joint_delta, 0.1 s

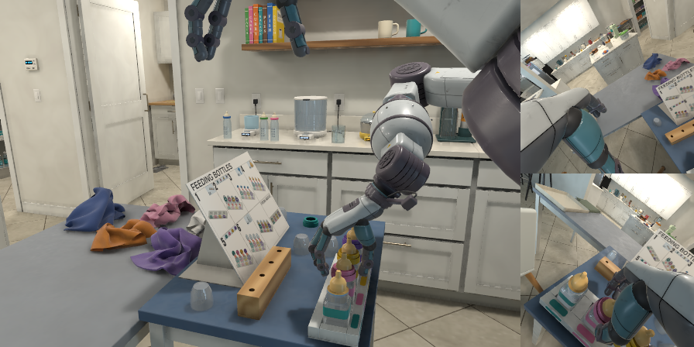R joints 119 40 -115 129 39 -71 96, 595 -46 103, 0 -2 -100, 99 13 -1, 63, tips 22 16 153, 30 99 154, 6 100 154. L joints 121 46 -57 104 72 -104 49, 715 213 568, 0 0 -100, -100 0 0, 119, tips 22 14 152, 30 -130 154, 6 -130 154. Torso joints 464. Base. Camera 529 785 535, 29 -93 -25, -96 -29 -2

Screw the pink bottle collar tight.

R499500500499499500500491t500506500i499495500m500495500 B500500500
